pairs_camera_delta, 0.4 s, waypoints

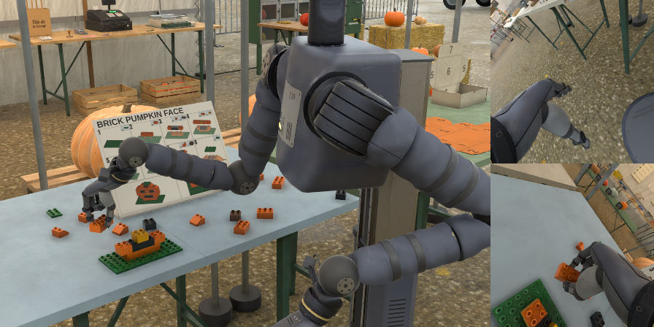R -370 148 1487, 0 94 33, -93 -12 34, 14, tips 14 26 124, 16 66 125, 6 44 65, -10 41 58, -22 41 53. L 71 387 1082, 6 93 36, 97 -14 21, 96, tips 15 12 123, 21 -106 124, 4 -106 125, -13 -107 122, -28 -104 102. Base. Camera 1523, 0 -94 -34

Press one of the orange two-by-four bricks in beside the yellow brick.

R: position x=+92 y=-19 z=+0 rotation rx=+0.0 ry=+21.2 rz=+6.9 grip=-14 thumb thumb_x=+4 thumb_y=+34 thumb_z=-14 index index_x=+5 index_y=-34 index_z=-15 middle middle_x=+0 middle_y=+1 middle_z=-2 ring ring_x=+0 ring_y=+1 ring_z=-1 little little_x=+0 little_y=+1 little_z=-1 | L: position x=+0 y=+0 z=+0 rotation rx=-0.1 ry=+0.0 rz=+0.1 | base forward=+0 left=+0 turn_left=+0.0
